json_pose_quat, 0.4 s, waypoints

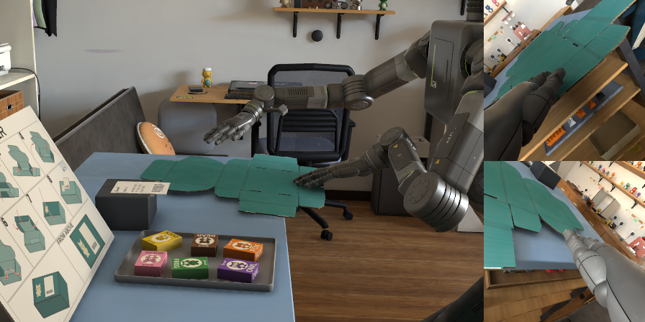R 593 -293 858, 21 26 -94, 60 73 33, 28, tips 55 104 75, 26 141 101, 4 153 102, -18 145 97, -39 121 88. L 313 5 822, 24 -5 -97, -95 20 -24, 30, tips 56 -104 74, 27 -143 97, 4 -155 100, -17 -145 98, -39 -121 88. Base. Camera 517 1486 1341, 2 -96 -27, -100 -3 3
{"right": {"position": [0.593, -0.293, 0.858], "rotation": [0.055, 0.333, 0.927, 0.160], "gripper": 0.028, "thumb": [0.055, 0.104, 0.075], "index": [0.026, 0.141, 0.101], "middle": [0.004, 0.153, 0.102], "ring": [-0.018, 0.145, 0.097], "little": [-0.039, 0.121, 0.088]}, "left": {"position": [0.313, 0.005, 0.822], "rotation": [0.078, -0.627, 0.769, -0.094], "gripper": 0.030, "thumb": [0.056, -0.104, 0.074], "index": [0.027, -0.143, 0.097], "middle": [0.004, -0.155, 0.100], "ring": [-0.017, -0.145, 0.098], "little": [-0.039, -0.121, 0.088]}, "base": [0.000, 0.000, 0.000]}

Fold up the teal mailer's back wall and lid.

{"right": {"position": [0.615, -0.285, 0.828], "rotation": [0.052, 0.285, 0.941, 0.176], "index": [0.027, 0.143, 0.097], "middle": [0.004, 0.154, 0.102], "ring": [-0.018, 0.145, 0.098], "little": [-0.040, 0.123, 0.085]}, "left": {"position": [0.313, 0.005, 0.808], "rotation": [0.076, -0.627, 0.769, -0.092], "thumb": [0.056, -0.103, 0.075], "middle": [0.004, -0.153, 0.103], "ring": [-0.017, -0.144, 0.098], "little": [-0.039, -0.123, 0.085]}}
